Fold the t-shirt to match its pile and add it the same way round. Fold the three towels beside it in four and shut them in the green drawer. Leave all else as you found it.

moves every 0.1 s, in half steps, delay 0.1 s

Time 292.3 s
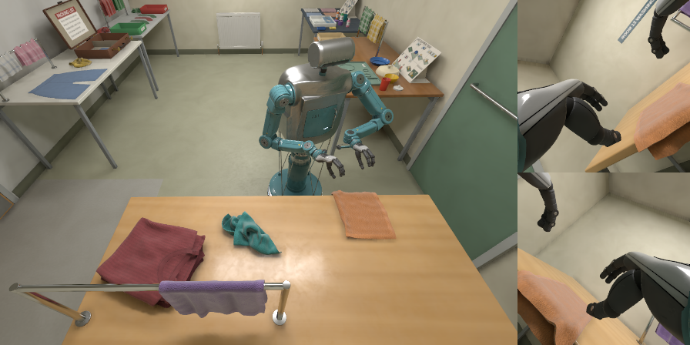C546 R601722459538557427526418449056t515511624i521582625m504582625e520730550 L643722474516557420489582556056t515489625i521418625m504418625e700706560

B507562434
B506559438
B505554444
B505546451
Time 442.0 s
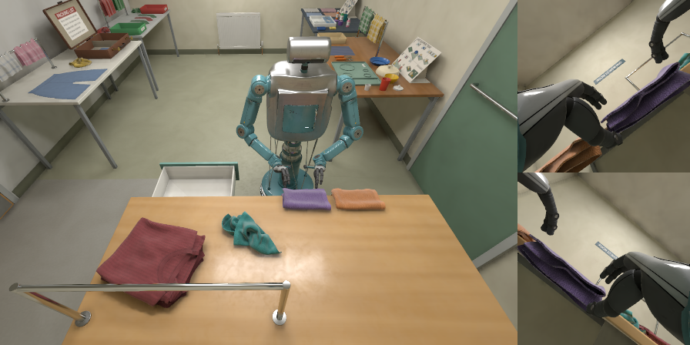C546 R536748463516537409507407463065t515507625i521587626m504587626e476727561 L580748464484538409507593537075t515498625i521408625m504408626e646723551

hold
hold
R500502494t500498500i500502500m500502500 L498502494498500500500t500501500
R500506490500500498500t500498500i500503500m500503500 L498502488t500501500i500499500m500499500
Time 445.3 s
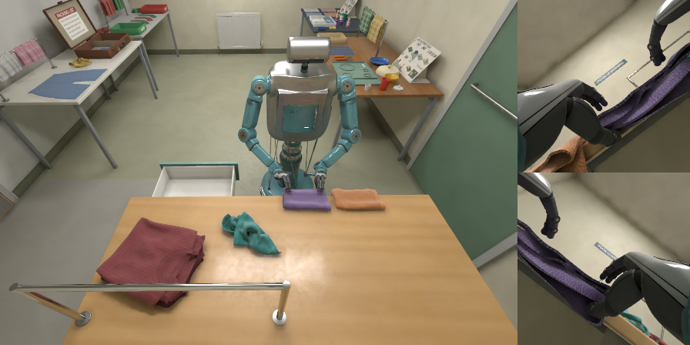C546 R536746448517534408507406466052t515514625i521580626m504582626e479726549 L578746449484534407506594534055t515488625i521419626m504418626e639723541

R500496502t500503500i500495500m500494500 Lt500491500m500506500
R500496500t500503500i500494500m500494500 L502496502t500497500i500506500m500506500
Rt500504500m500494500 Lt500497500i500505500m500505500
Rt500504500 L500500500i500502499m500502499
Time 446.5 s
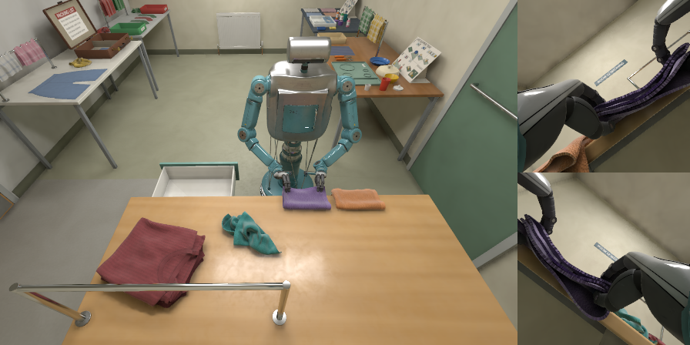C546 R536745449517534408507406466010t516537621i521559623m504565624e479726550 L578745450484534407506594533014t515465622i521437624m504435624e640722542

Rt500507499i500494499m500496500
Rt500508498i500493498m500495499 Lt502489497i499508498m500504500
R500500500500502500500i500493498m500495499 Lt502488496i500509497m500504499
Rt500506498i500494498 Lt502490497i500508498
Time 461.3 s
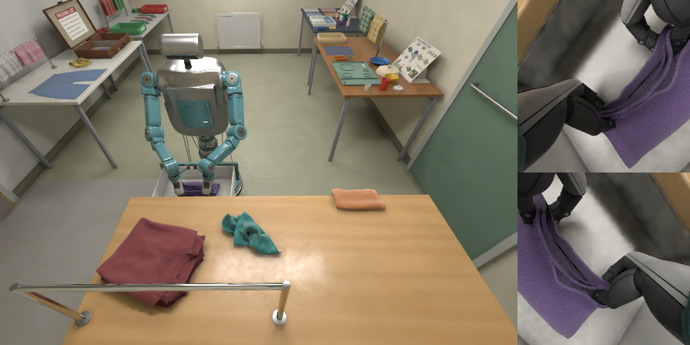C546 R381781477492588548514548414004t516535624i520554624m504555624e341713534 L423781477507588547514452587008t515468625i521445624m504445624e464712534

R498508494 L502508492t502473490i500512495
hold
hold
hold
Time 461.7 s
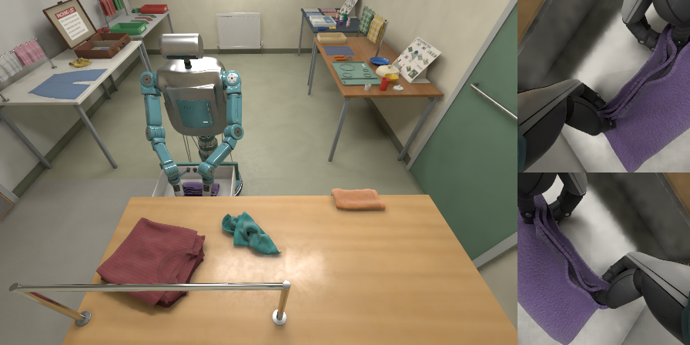C546 R381783476492587549514550414004t516535624i520554624m504555624e344711532 L423783476508587549513450586008t516468626i522445624m504445624e461710532

Li498511496
R500500500
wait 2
R500500498498500500500t501519493i500490496m500496499 L500500500498500500500t502475491
R500500498496500500500t500511496i501496498m500499500 L500500498494500502500t501483494i500505498m501501499
R502500496494500500500t499501499i501504500m500505501 L500500496492500502500t500495498i500497500m500495501
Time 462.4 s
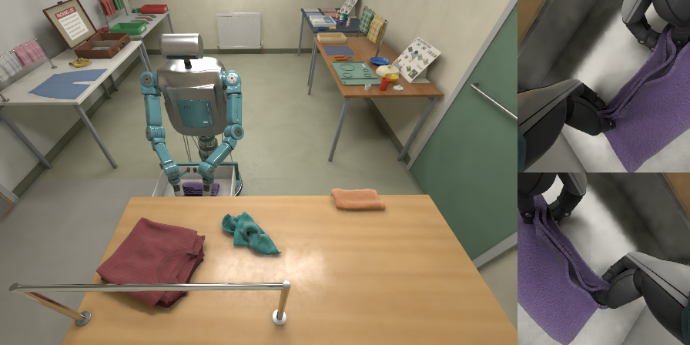C546 R381783475492587548514549414005t516535624i520554624m504555624e343712533 L423783475508587548513451586009t515468626i521445625m504445624e462710532

R504498492490498498500t499498500i501506501m500505501 L500500494490500502500t500497499i500496501
R502500490486498498500t498493500i500510501m500509501 L500500492486500502500t500502499i500492501m500491501
R502500486484500498500t498495501i500507501m500506501 L498500488484500502500t500499499i500496500m500496500
R500500482482500496500t499492500i500508500m500507500 L500500482482500502500t500504499i500492500m500491500
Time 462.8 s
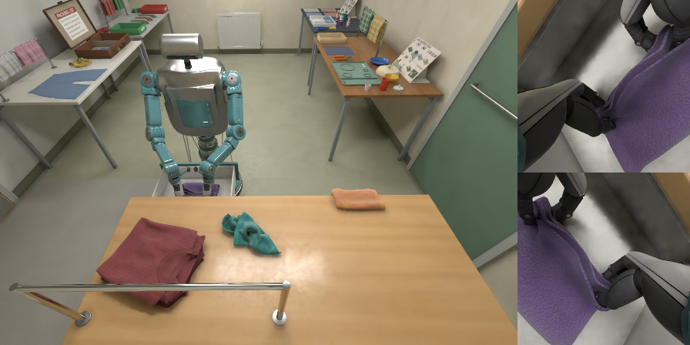C546 R382783474493590542515543411013t516533624i521561625m504561625e342713534 L423783474506591541514458590016t515469625i521438626m504439626e464712534

R500500482482500496500t500497500i500502500m500502500 L498500480482500504500t500501499i500497500m500497500
R500500482482500498500t500497500i500502500m500502500 L500500482482500504500t499505499i500494500m500497500
R502496482482500498500i500501500m500501500 L500498482482500502500t500505499i500498499
R500496482482500496500 L500496482482500502500i500500499e514502506
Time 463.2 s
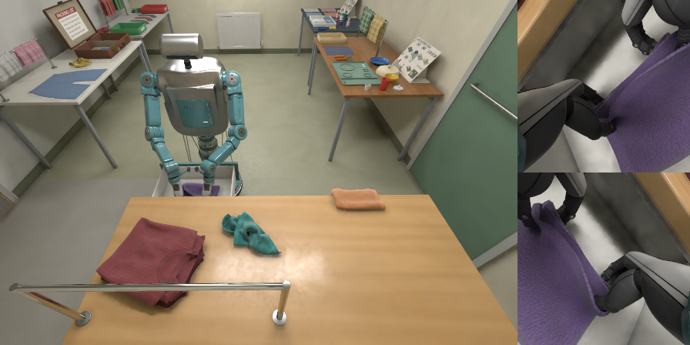C546 R382783469495596528516528405025t515526624i521567625m504567625e339715537 L423783469504596528515472595027t515473624i521431626m504432626e467714537

R498498484482500496500m500501500 L500496484482500504500t500501501i500501500
R500496484482500496500 L500496484482500504500t500500501i500499501m500501500
R500494486482500498500 L500496486482500502500t500495500i500502500m500502499
R500496488482500498500 L500494486482500502500t501490498i500506499m500505499
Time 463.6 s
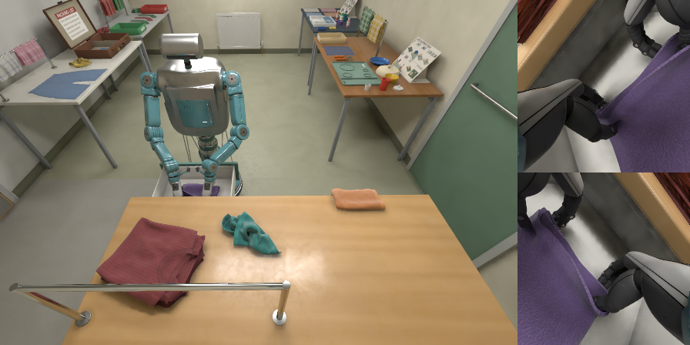C546 R382782465498599515516515403027t515526624i521568625m504568625e337717540 L423782465502599514515485598030t515476624i521430626m504433626e469715539

R498496488482500498500 L500496488482500504500
R500494488484500498500 L502496490484500504500t500496499i500503499
R500496492486500496500e488504508 L502494492484500502500
R500496494488500498500e488504506 L500496494488500502500t500502501i500499500
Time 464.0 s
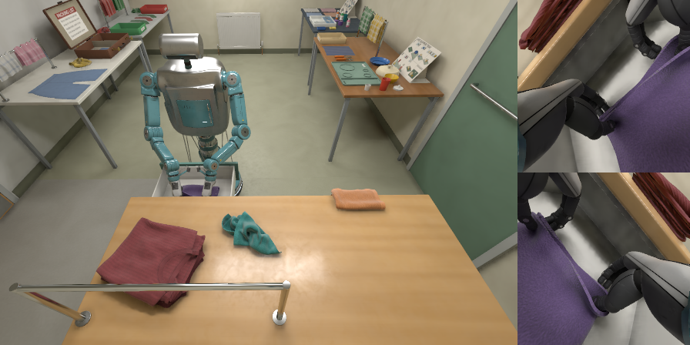C546 R382781462499600503516503401027t515526624i521568625m504568625e335718542 L423781462500600502515498599017t516468623i521436624m504437625e471717542

R500498496490500498500 L498498496492500502500t500503501
Li500499501
L500498498498500500500
hold
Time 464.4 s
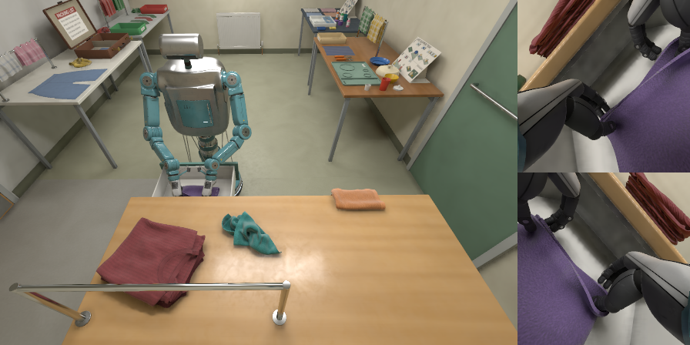C546 R382781461501600497516497401027t515526624i521568625m504568625e334719543 L423781461499600497515504599020t516471624i521434625m504437625e472717543

Rt501500500 Lm500500501
hold
hold
hold
R502500500
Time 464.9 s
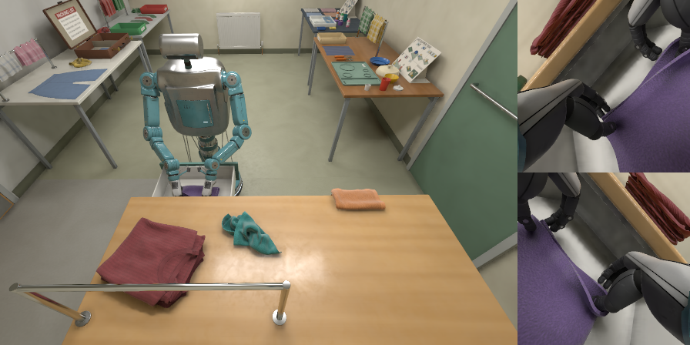C546 R382781461501600497516497401027t516526625i521568625m504568625e334719543 L423781461499600496515504599021t516471624i521434625m504437626e472717543

hold
hold
hold
R500490504498500500500t500499500m500501500 L500492506498500500500t500501501
R498478510496502500500i500501500 L502482512496500500500t500502501i500499500m500498500
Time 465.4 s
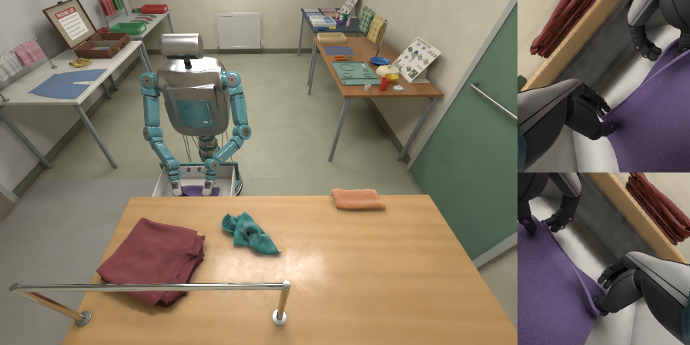C546 R382781461501600497516497401027t516526625i521568625m504568625e334719543 L423781461499600496515504599021t516471624i521434625m504437626e472717543

R498468516494502500500m500501500 L502470516494500500500t500504500i500497500m500495500
R498460518492500500500t500498500i500502500m500502500 L502462518492500502500t500502500i500498500
R498454520492500500500 L500454520492500502500t500503500i500496500m500495500
R500450520492500498500t500498500i500502500m500502500 L500450520494500500500i500498500
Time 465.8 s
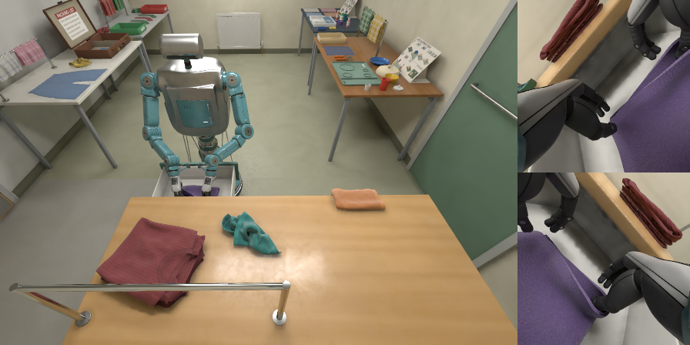C546 R382773464501600492516492402031t515524625i521569625m504570625e329721548 L423773464498600491515509598027t515474624i521432625m504433626e477719547

R500448520492500498500 L500446520494500500500t500503500i500497500m500497500e524498508
R500446518494500500500t500498500i500502500m500502500 L500446518494500502500e524496508
R500446518494500500500 L500446518492500502500t500503500i500498500m500498500e520498508
R502446518492500498500t500497500i500502500m500502500 L498446518492500500500i500498500m500498500e516498508
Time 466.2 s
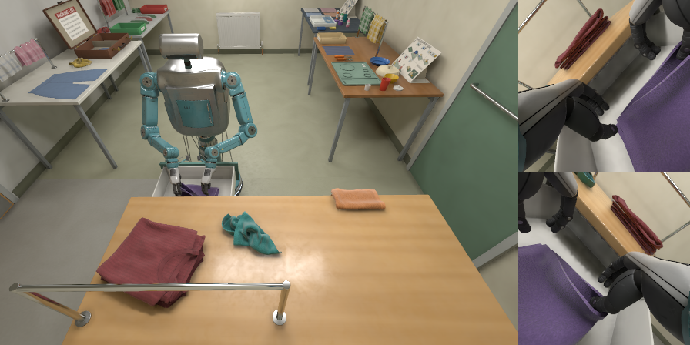C546 R382763468502599487516487402034t515522625i521571625m504571625e326722550 L423763468498599487515513598033t515477624i521429625m504429626e481719549

R500448518492500498500 L500448518492500500500t500502500i500498500m500498500
R500446518492500500500t499497500i500502500m500502500 L500448518492500502500t500502500i500498500m500498500
R500446518490500500500t500499500 L500448520490500502500m500498500
R500446518488500498500t500499500i500502500m500502500 L500446518488500502500t500502500i500498500m500498500
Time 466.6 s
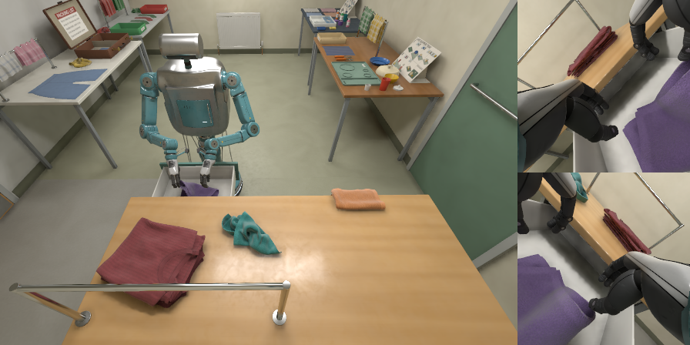C546 R382749472503598479516479403039t515519625i521573625m504574626e323722553 L423750472497598479515521597038t515479624i521427625m504427626e485718552

R500448518488500498500e486500504 L500446518488500502500t500502500
R500448518490500498500t500499500i500502500e488498502 L500448518490500502500t500502500i500498500m500498500
R502452518490500498500m500501500e494498502 L500452518492500502500
R502456516492500500500t500498500 L500456514492500500500t500502500
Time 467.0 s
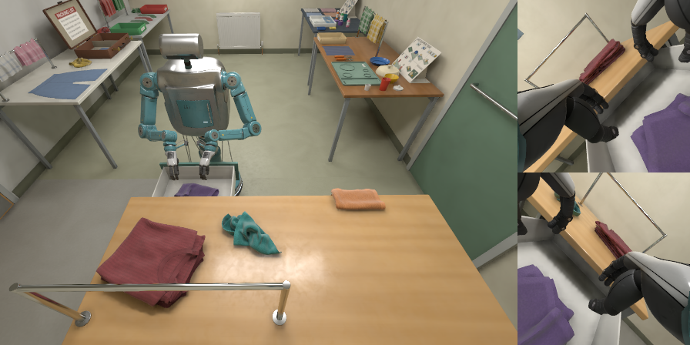C546 R382739475504596472515472405041t515519625i521575625m504575626e321722554 L423740475496596472515528595041t515481624i521425625m504425626e487719553

R500466512494500500500 L500466512492500500500i500499500
R500474508494500498500t500499500 L500474508494500500500
R500488504 L500486504
R500496500
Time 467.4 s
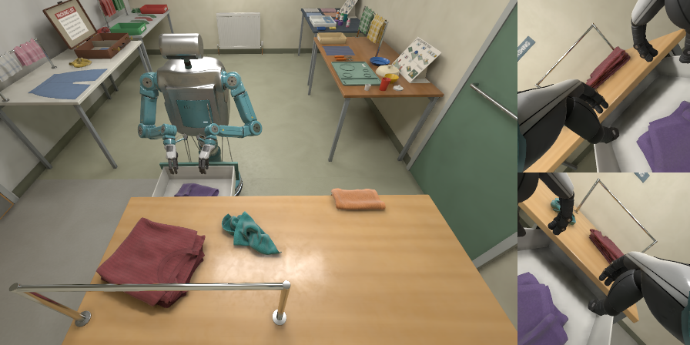C546 R382731478505594467515466407044t515517625i521576625m504576626e320722555 L423732478495594467514534593044t515483624i521424625m504424626e488718554

hold
hold
R500510500500498500500t500501500i500499500 L498510500t500499500i500501500
R500522500t500502500i500498500m500498500 L496520498500502500500t500498500i500502500m500502500
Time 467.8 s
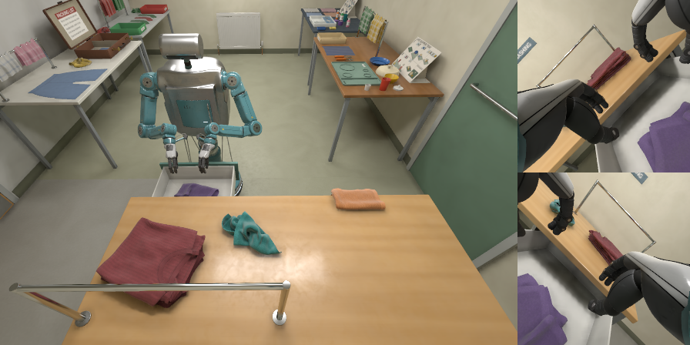C546 R382731478505594466515466407044t515517625i521576625m504576626e320722555 L423731478495594466515534593044t515483624i521424625m504424626e488718554

R500532498500496500500t500505500 L494532496500504502500t501495500i500503500e506500506
R500540496500494500500t500502500i500498500m500497500 L492540496500506502500t500498500m500503500
R500546496500494500500t500503500i500498500 L490546494500506500500t500497500i500502500
R498550496500494500500t500507498i500494499m500497499 L490550492500506500500t500492499i500505499m500504499
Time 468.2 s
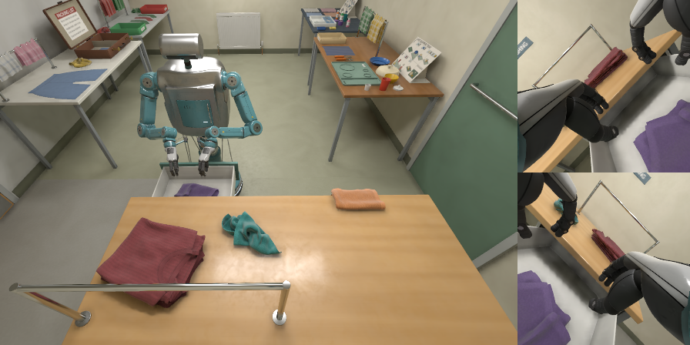C546 R382739477506594467518466408038t515521625i521574625m504574626e318723558 L421739477494594467517534592038t515480624i521426625m504427626e488719555

R498552494500492500500t500501500i500499500m500499500 L490552492500508500500t500499500i500501500m500501500
R498552492500492500500t500505499i500497499m500497499 L490550492498508500500t500494499i500504499m500503499
R498550492500494500500t500499501i500500501m500498501 L488550490498506502500t500500501i500501500m500502500
R498550492500494500500t500502500i500499500m500499500 L488550490500506502500t500498500m500501500
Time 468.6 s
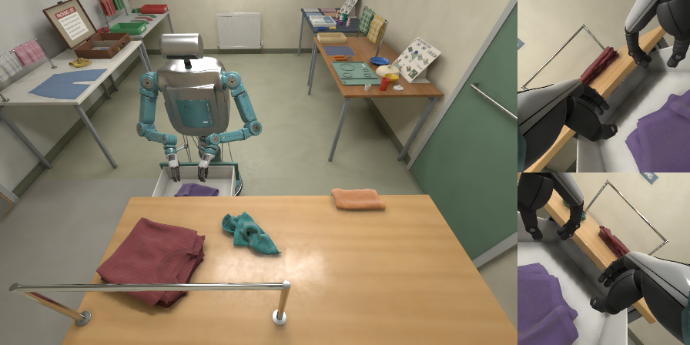C546 R382750476508594467523466409031t515525624i521570625m504571625e316723560 L419750475492594466522535591030t515475624i521430625m504429625e487720557

R498550492t501508498i500494499m500497499 L488550488t501492498i500504499m500503499
R496552492t500502500i500497500m500497500e502502504 L488552488t500499500i500503501m500503500e482506496
R496552492t500502500m500498500e504502502 L486552488t500498500i500500501m500501500
R494552490t499497502i500501501 L486552486t499502501m500500501
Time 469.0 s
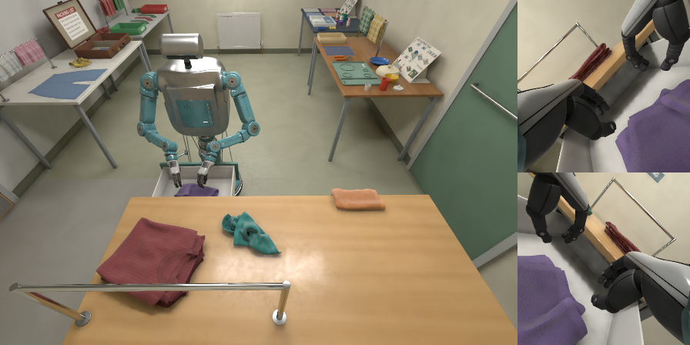C546 R382759474509594467525466409023t516529623i521566624m504568625e317724561 L416759473491594467524534591023t516470623i521433624m504432624e484721557

R494550488t500501500i500499500m500499500 L486550484i500501500
R492548488t500506499i500495499m500497499 L486546482t500496499i500505499m500502500
R494542486t500502500i500499500m500499500 L486540478t500500501i500501500m500501500
R494536482t500505499i500497499m500499499 L488534476t500496499i500503499m500502499
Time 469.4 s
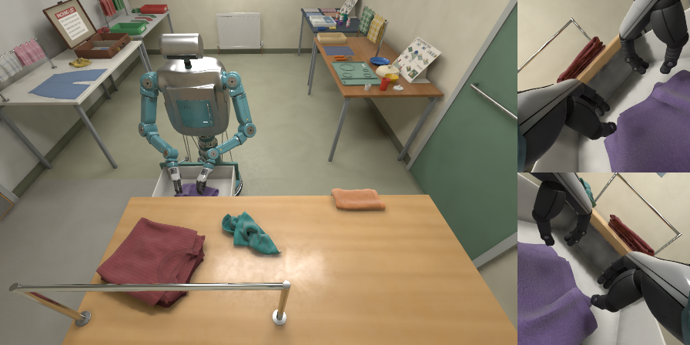C546 R380772471509594467525466409020t516530624i521565625m504566625e320724561 L413771469491594467524534591022t515471624i521435625m504433625e476723556

R496528474t500498501i500500501m500499501 L490530470t500501500i500501500m500502500
R496524470t500501500i500499500m500499500 L490526462t500498500i500502500
R498520466t500498501i500500501m500499501 L490520456t500502501i500500501
R498518466 L492514458t500499500i500501500
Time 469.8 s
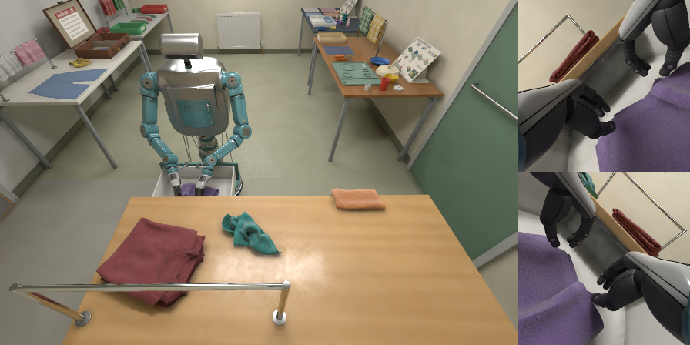C546 R380777466509594467525466409019t515530624i521564625m504565625e322724558 L411777463491594467524534591020t515470624i521436625m504435625e470723552

R498510470 L494510466t500501500i500499500
R500506478t500499500 L498506474
L500502484i500499500
hold
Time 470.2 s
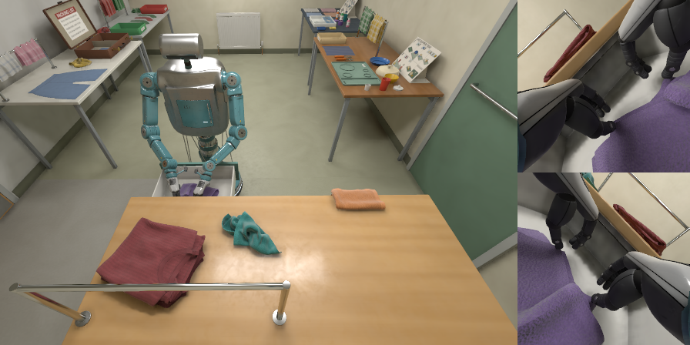C546 R379780460509594467525466409020t515529625i521564626m504565626e326723553 L410780455491594467524535591020t515470624i521435625m504435625e464720546

hold
R500500500
L500502500
R500502498 L500504500
R500504498 L500504500
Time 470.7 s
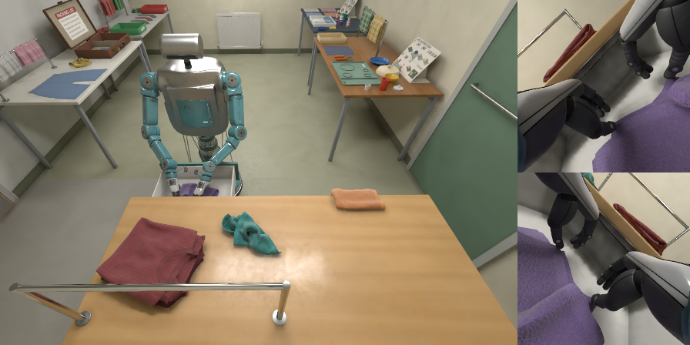C546 R379780460509594467525466409021t515529625i521564626m504565626e326723553 L410780454491594467524535591021t515471624i521435625m504435625e464720546

R500506500 L500506498500500498500
R500508500 L502508498
R500508500 L502506498
R500506500 L502506498
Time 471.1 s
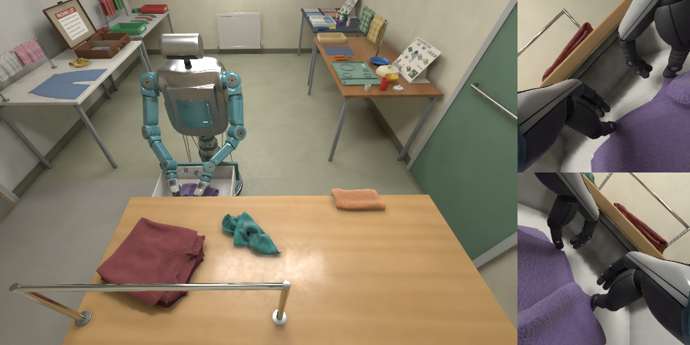C546 R379781460509594467525466409021t515529625i521564626m504565626e327723553 L410781454492594467524534591021t515471624i521435625m504435625e463720546

hold
L500500500
hold
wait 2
R500502498 L500502500
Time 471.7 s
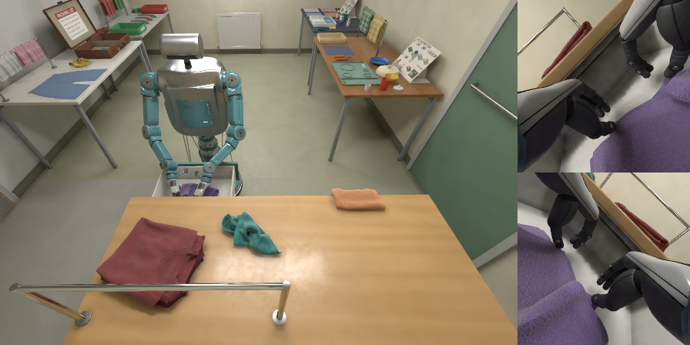C546 R379782460509594467525466409021t515529625i521564626m504565626e327723553 L410782454491594467524534591021t515471624i521435625m504435625e463720546

hold
R500502498 L500504498
R500502500 L500504498
R500504500 L500504498
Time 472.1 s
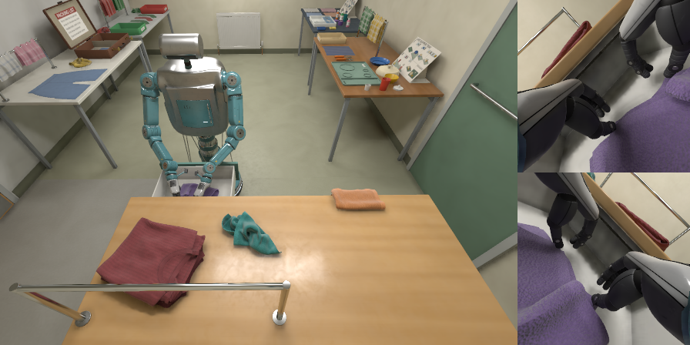C546 R379782459509594467525466409021t515529625i521564626m504565626e327723553 L410782454492594467524534591021t515471624i521435625m504435625e462720546

R502504500
R502502498 L498502498
hold
L500502500t500501500
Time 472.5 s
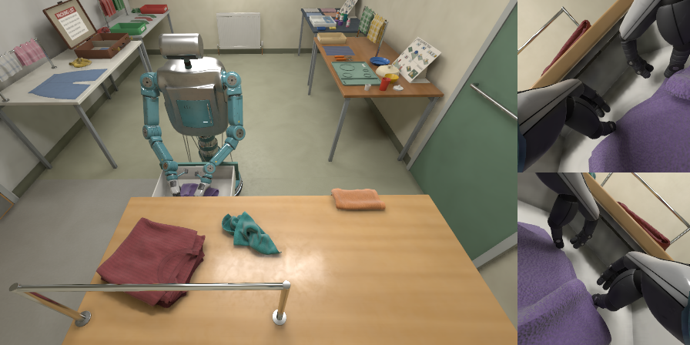C546 R379783459509594467525466409020t515529625i521564626m504565626e328723553 L410783453492594467524534591021t515471624i521435625m504435625e462720545

R500502500
L500504500
R500504500
hold
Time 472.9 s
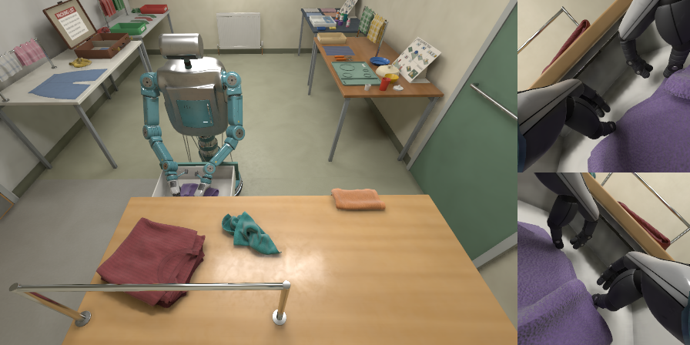C546 R379783459509594467525466409021t515529625i521564626m504565626e328723553 L410783454491594467524534591021t515471624i521435625m504435625e461720545

Lt500501501
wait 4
R500500498
L500502500
R500502498 L500504498
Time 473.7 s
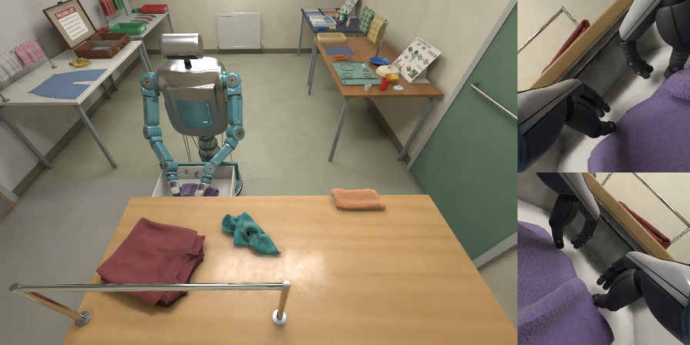C546 R379784459509594467525466409020t515529625i521564626m504565626e328723552 L410783453492594467524534591021t515471625i521435625m504435625e461720545

hold
Lt500501499
R500502500
hold
R500502500
R500502498 L500502500
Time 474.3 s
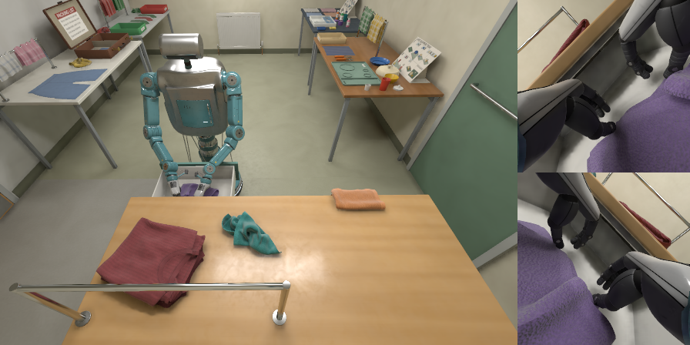C546 R380784459509594467525466409020t515529624i521564626m504565626e329723552 L410784453492594467524534591021t515471624i521435625m504435625e461720545

Lt500500501
R500502500t499500500
R500504500
L500504498
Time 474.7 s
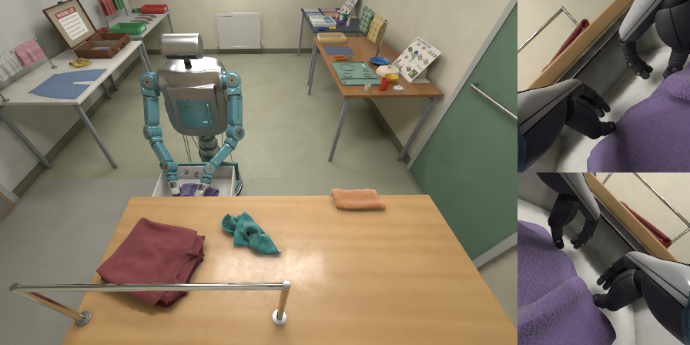C546 R380784459509594467525466409020t515529624i521564626m504565626e329723552 L410784453492594467524534591021t515471624i521435625m504435625e461720545

hold
L502502500
L506502500
R500502498 L508502498
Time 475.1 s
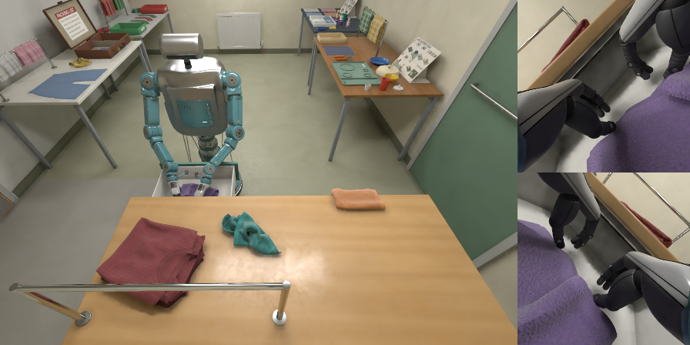C546 R380785459509594467525466409020t515529624i521564626m504565626e329723552 L410784453491594467524534591020t515470624i521435625m504435625e461720545

L512502498
L516504498
R500502500t500499500 L516504498t499502500
L514502498
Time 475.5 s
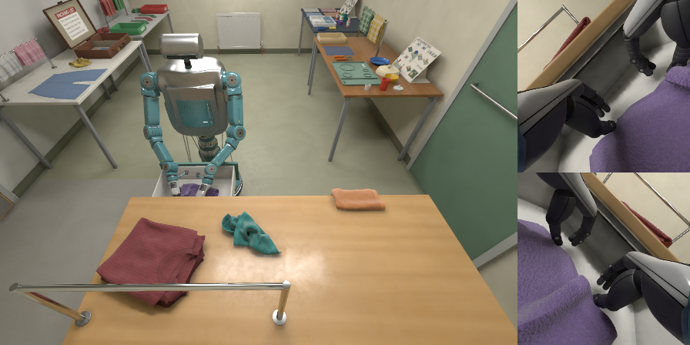C546 R380785459509594467525466409020t515529624i521564626m504565626e329723552 L413784453491594467524534591020t516469624i521435625m504435625e463720545

R500504500 L516502498t499503500
L516502498
L514504498
Rt501499500 L510504496t499502500
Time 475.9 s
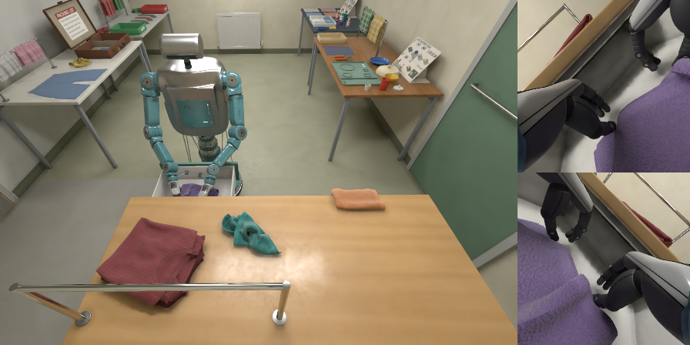C546 R380785459509594467525466409020t515530624i521564626m504565626e330723552 L416785453492594467524534591021t516471624i521435625m504435625e465720545

L508504496
L506502498t498502500
hold
Lt498501501
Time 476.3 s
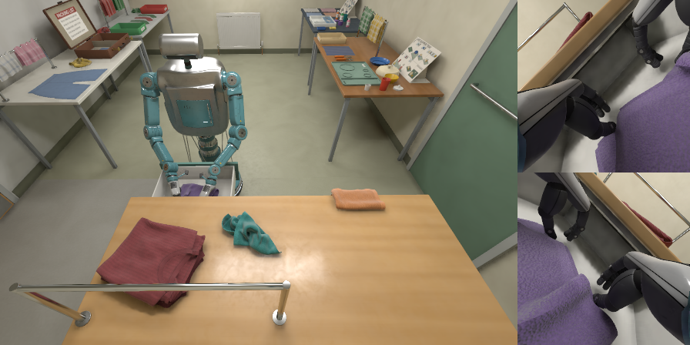C546 R380785459509594467525466409020t515530624i521564626m504565626e330723552 L417785452491594467524534591022t515472624i521435625m504435625e465720545

hold
Rt500498501
L500500500498502500500
L502498500496506502500
L502494500494510504500
L502492502490514504500t500500499
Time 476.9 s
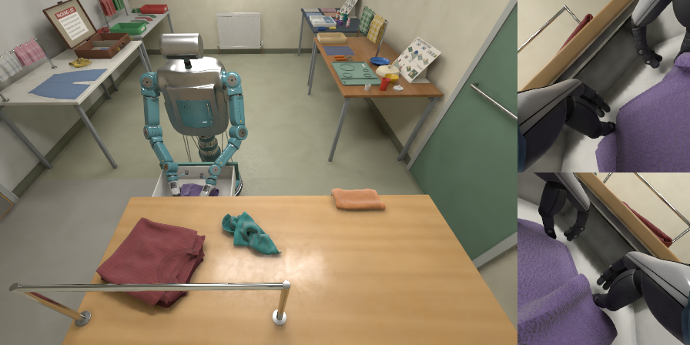C546 R380785459509594467525466409020t515530624i521564626m504565626e330723552 L417785452490593466526536590022t514472625i521435625m504435625e466720545

L500492504488516506500
L502490504486518506500
L502490504486520506500t501500500
Rt500497501 L502490504486520508500
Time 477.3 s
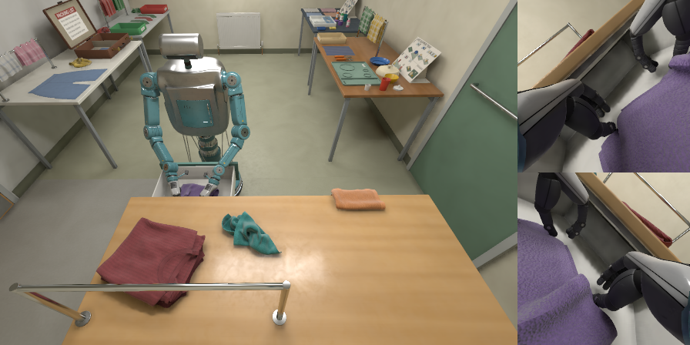C546 R380785459509594467525466409020t515530624i521564626m504565626e330723552 L417782453481589459536545582022t514471624i521435625m504435625e470721548

L502492502486520508500
Rt500497500 L502492504486520506500
L500490504490516504500t500501500i500499500m500499500
L500492502498510502500
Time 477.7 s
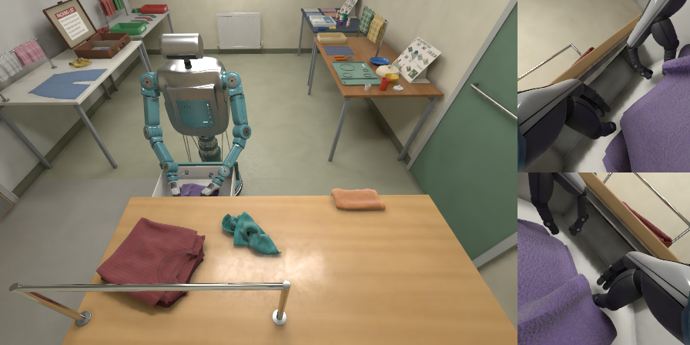C546 R380785459509594467525466409020t515529624i521564626m504565626e330723552 L417780453471583453544555571022t515471624i521435625m504435625e472721549

L494490500506502498500t500502500i500498500m500498500
L490486500514494492500
R500502500 L490486502518490488500t500502500i500498500m500498500
L490490504520488488500i500498500
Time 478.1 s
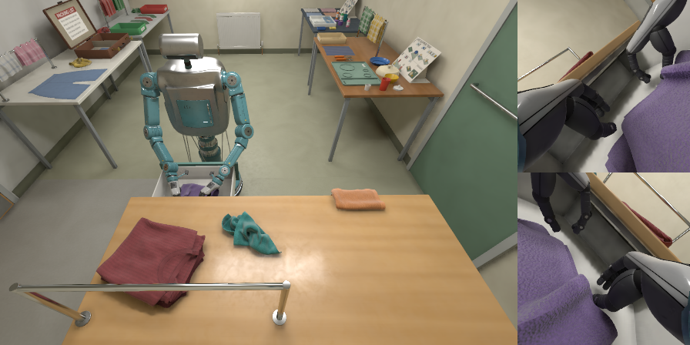C546 R380785459509594467525466409020t515529624i521564626m504565626e330723552 L416778454474587458546549574025t515473624i521433625m504433625e478716543

L490494504520488488500t500503500i500497500m500497500
L494496504520488488500i500498500
Rt500498501 L498502504520488490500t500503500i500498500m500497500
L502506506520488490500
